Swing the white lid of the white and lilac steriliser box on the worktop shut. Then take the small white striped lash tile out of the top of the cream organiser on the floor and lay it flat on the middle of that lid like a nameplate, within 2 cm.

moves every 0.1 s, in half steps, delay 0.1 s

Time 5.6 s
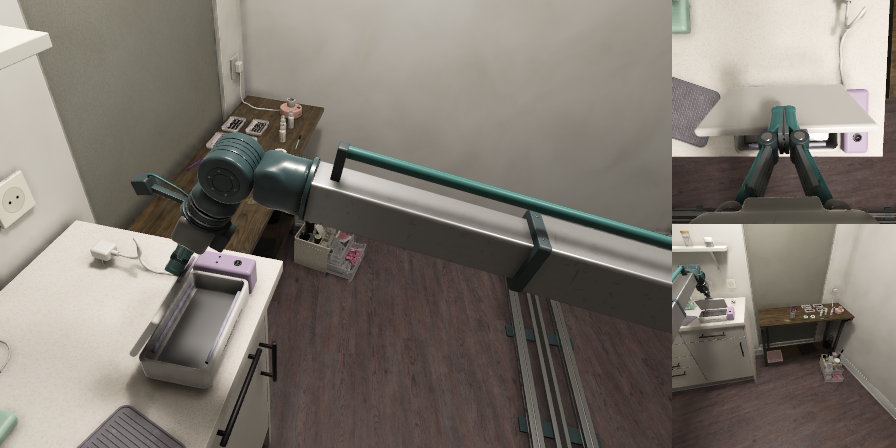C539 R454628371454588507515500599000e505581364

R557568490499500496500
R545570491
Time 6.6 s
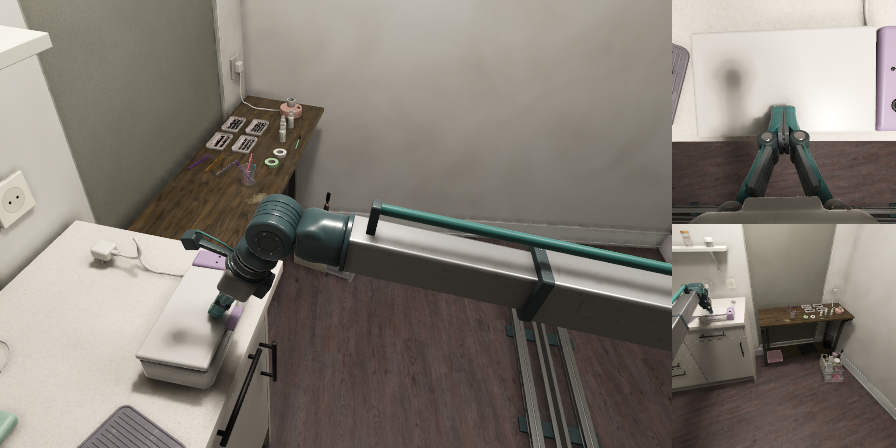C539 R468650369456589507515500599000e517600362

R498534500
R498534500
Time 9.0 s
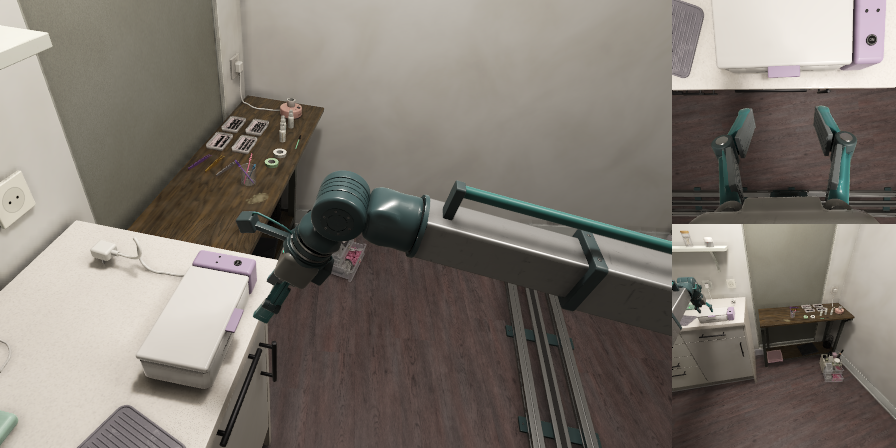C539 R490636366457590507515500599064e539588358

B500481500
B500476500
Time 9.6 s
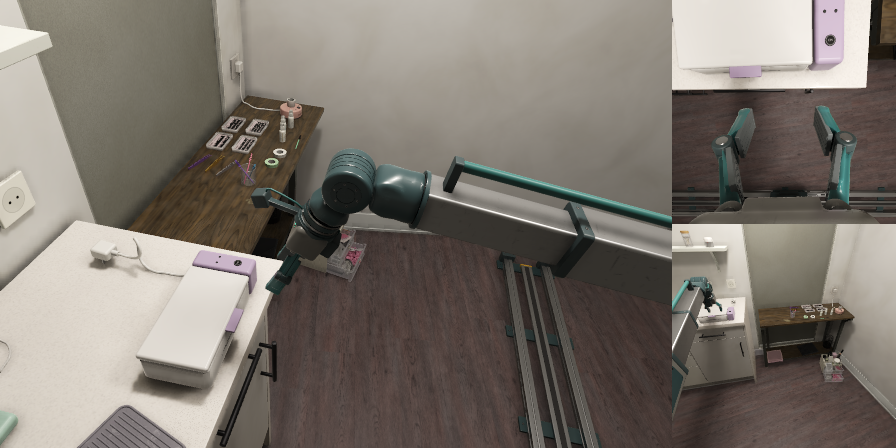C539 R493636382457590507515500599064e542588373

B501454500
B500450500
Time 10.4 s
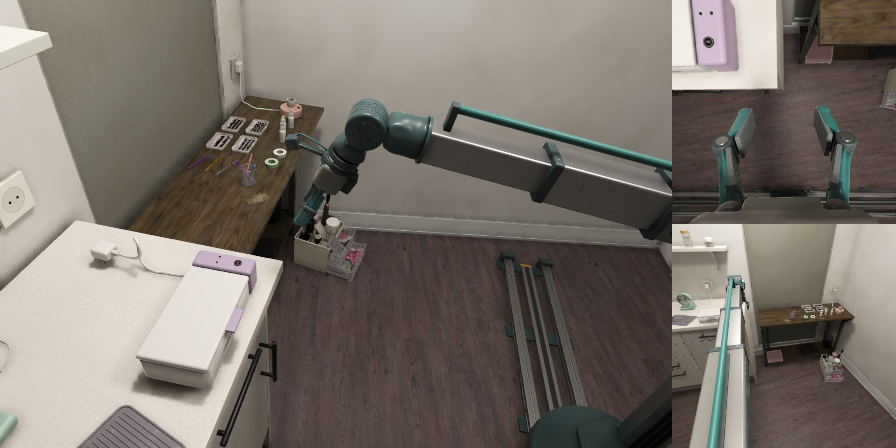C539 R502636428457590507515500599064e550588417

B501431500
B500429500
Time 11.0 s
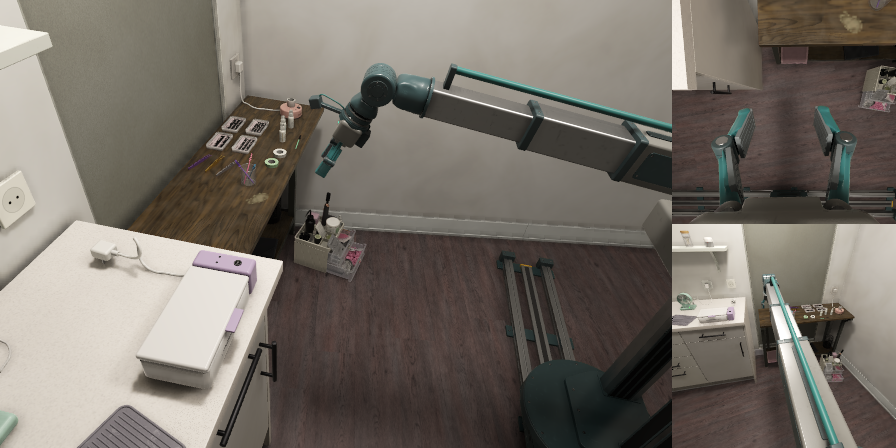C539 R510636474457590507515500599064e558588462

B501425500
B500425500
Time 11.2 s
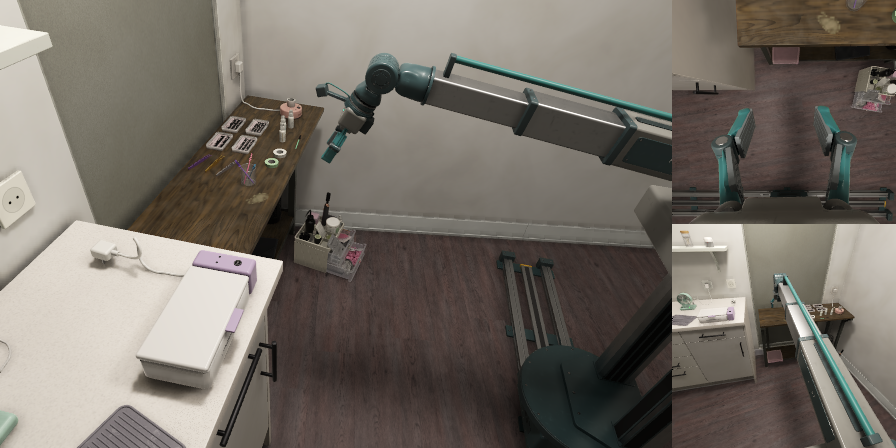C539 R513636490457590507515500599064e561588478

B500425500
B500425500
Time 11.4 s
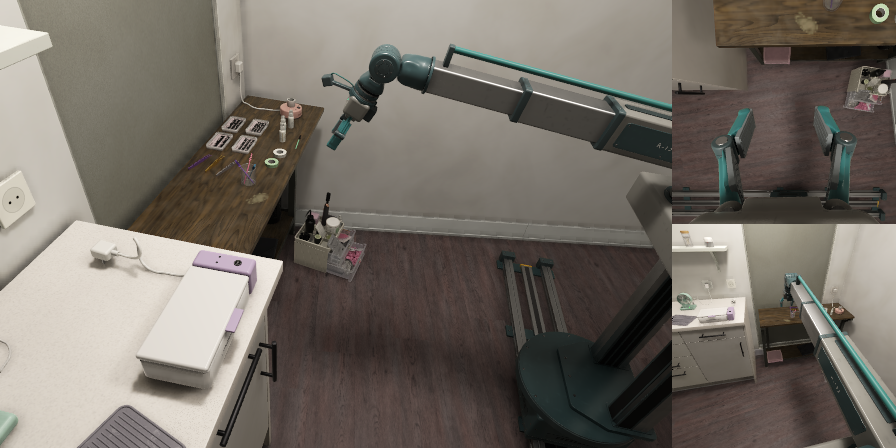C539 R516636506457590507515500599064e564588494

B500427500
B501429500
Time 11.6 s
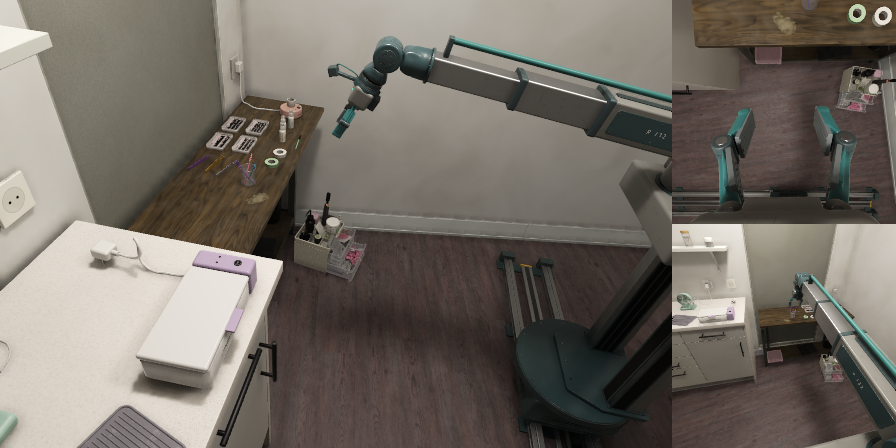C539 R519636522457590507515500599064e567588510

B501430500
B500432500
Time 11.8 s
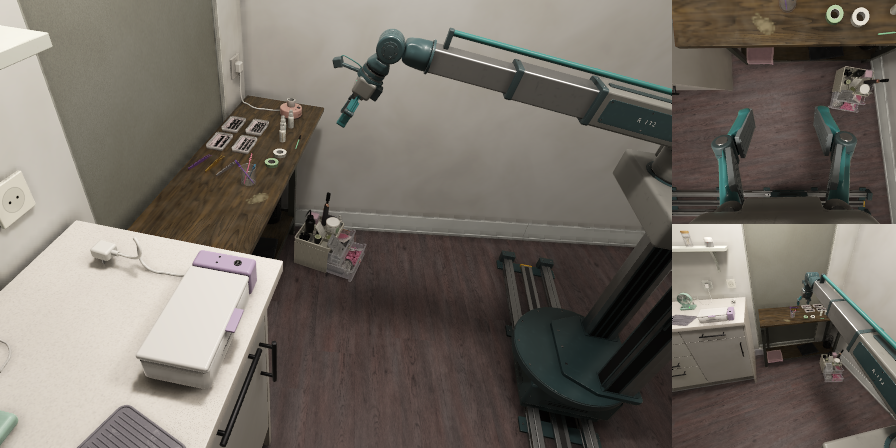C539 R521636537457590507515500599064e570588526

B500434500
B500437500
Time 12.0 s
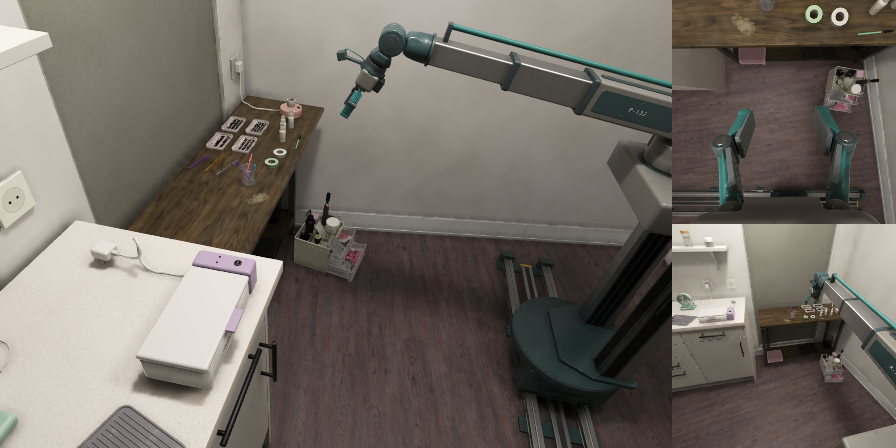C539 R524636552457590507515500599064e572588540

B500439500
B500442500
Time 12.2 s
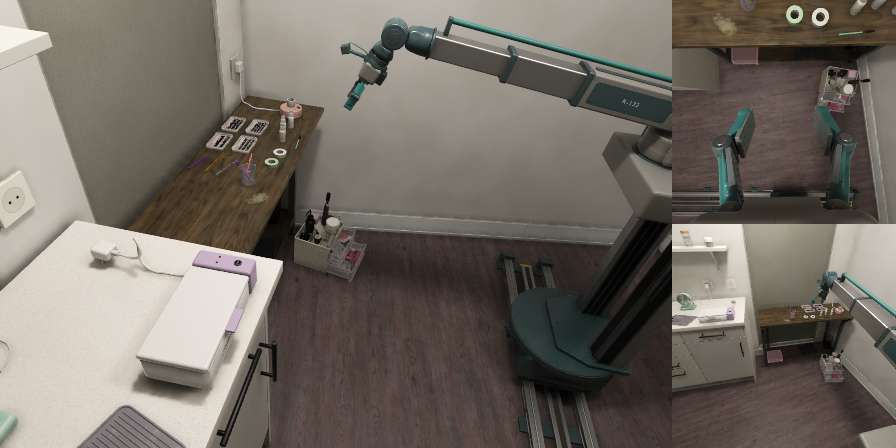C539 R526636565457590507515500599064e575588554

B500446500
B501450500
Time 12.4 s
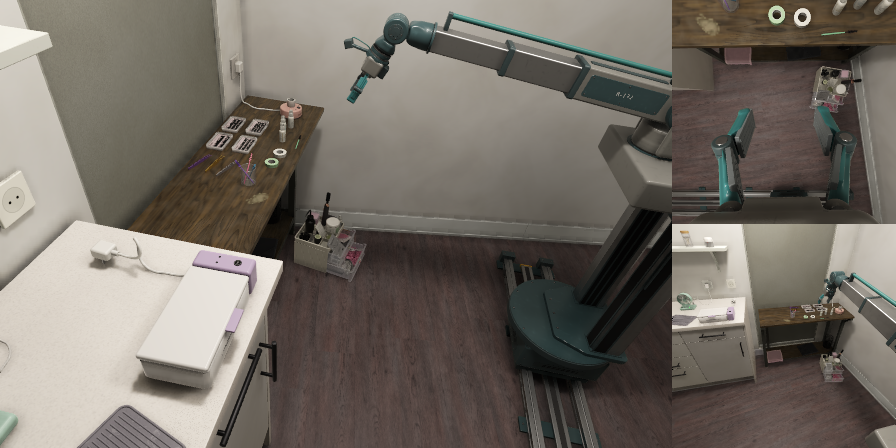C539 R529636577457590507515500599064e577588567

B501453500
B500457500
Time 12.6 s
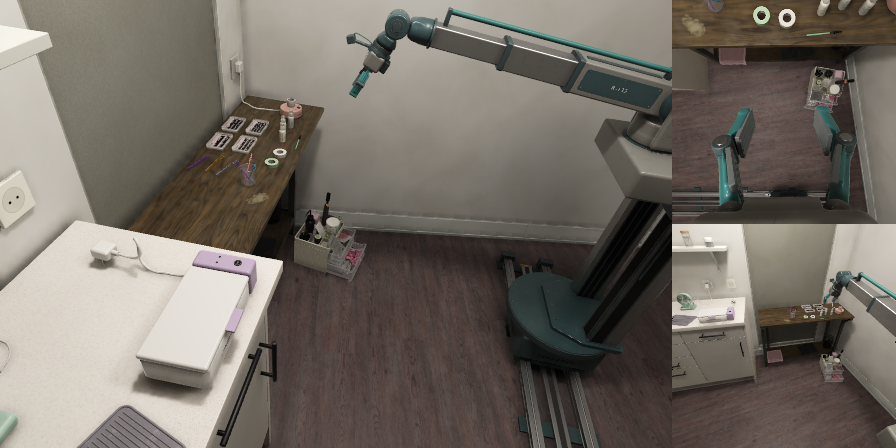C539 R530636588457590507515500599064e579588577

B500461500
B500466500
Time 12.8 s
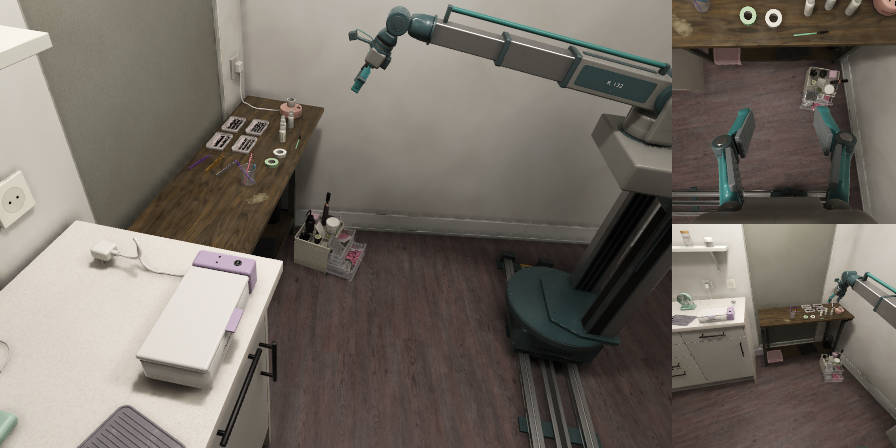C539 R532636597457590507515500599064e581588587

B500470500
B500474500
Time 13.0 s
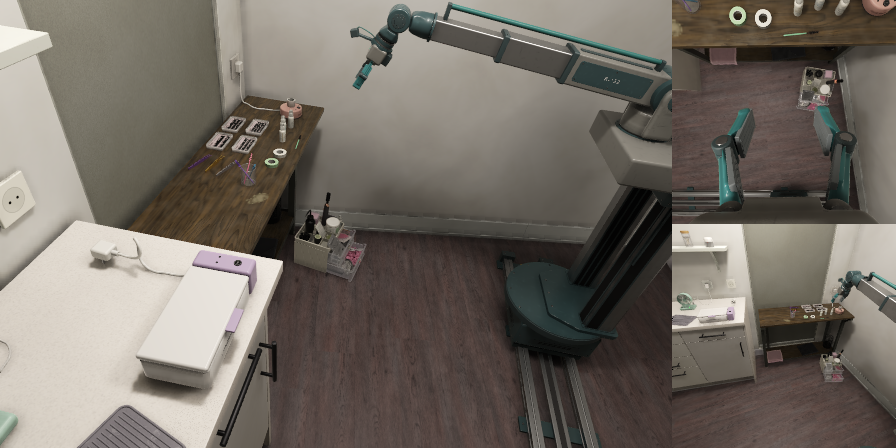C539 R534636604457590507515500599064e582588594

B500479500
B500484500
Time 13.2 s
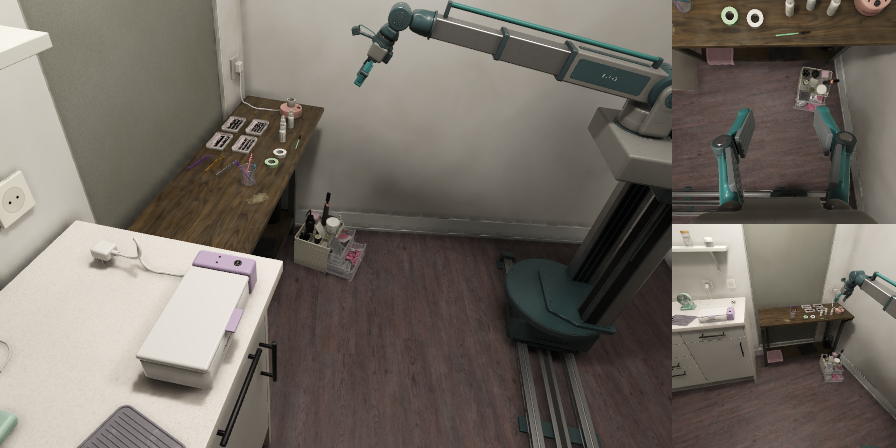C539 R535636609457590507515500599064e583588600

B500489500
B500494500
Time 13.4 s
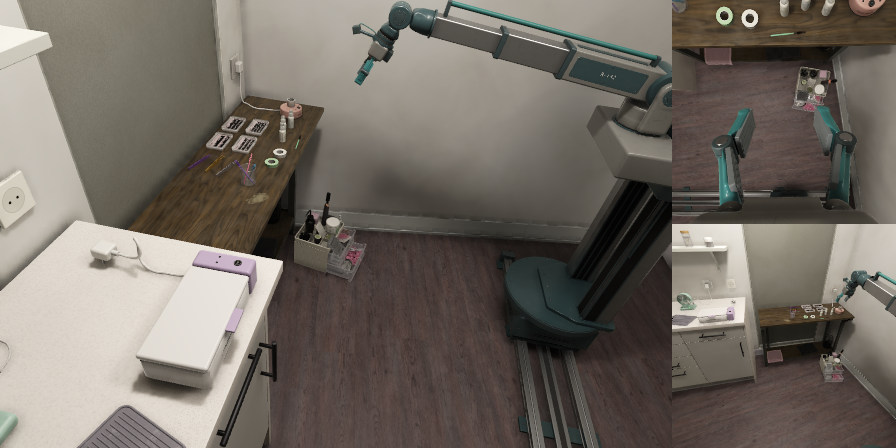C539 R535636612457590507515500599064e584588604

hold
hold
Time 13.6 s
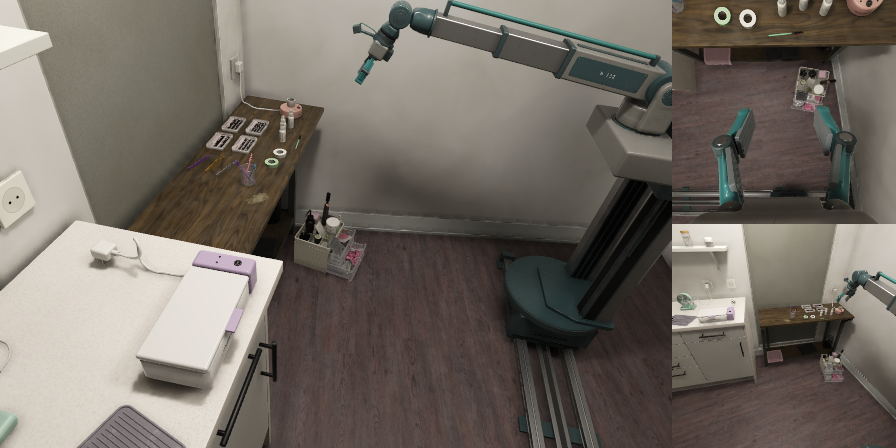C539 R535636613457590507515500599064e584588605

hold
R500502500
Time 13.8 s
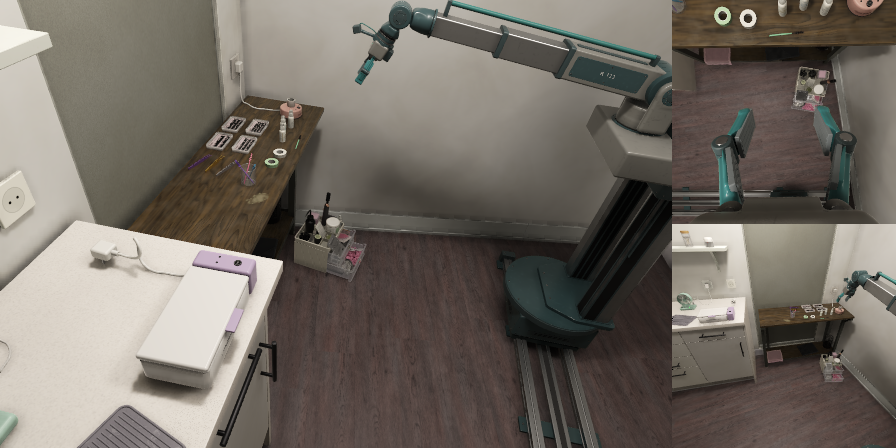C539 R535636613457590507515500599064e584588605

R500508500e500508500
R500518500e500518500
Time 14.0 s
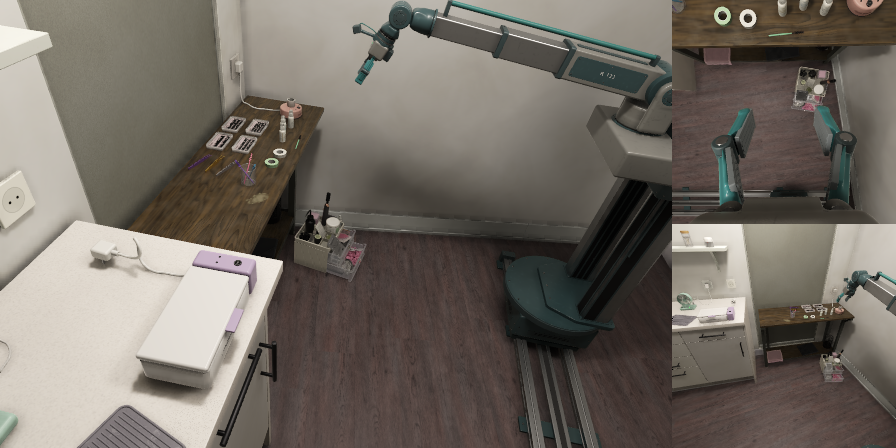C539 R535636613457590507515500599064e584588605

R500528500e500528500
R500536500e500538500
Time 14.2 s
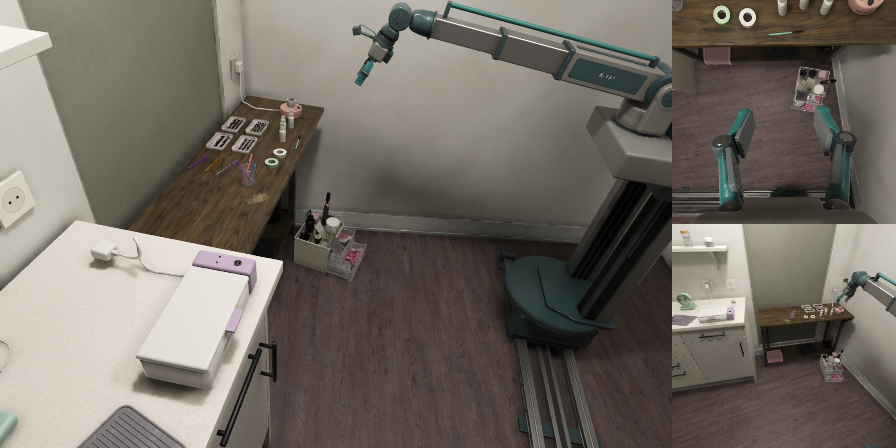C539 R535638613457590507515500599064e584589605

R500546500e500546500
R500554500e500554500
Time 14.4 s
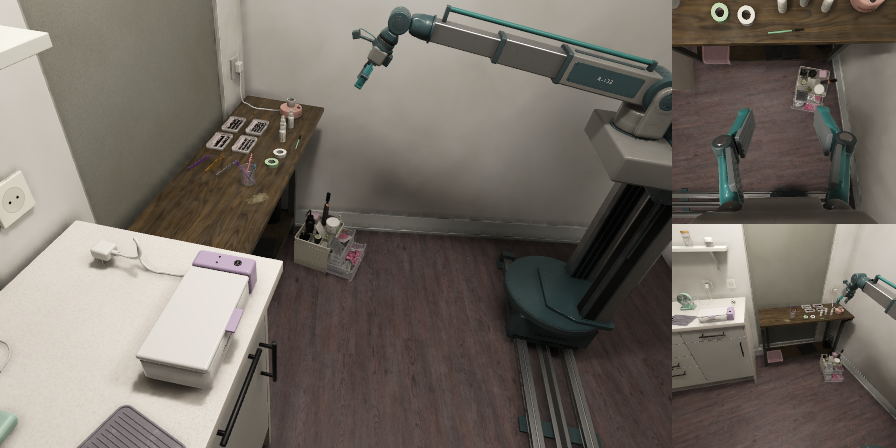C539 R535641613457590507515500599064e584592605

R500562500e502560502
R500564500e502562502
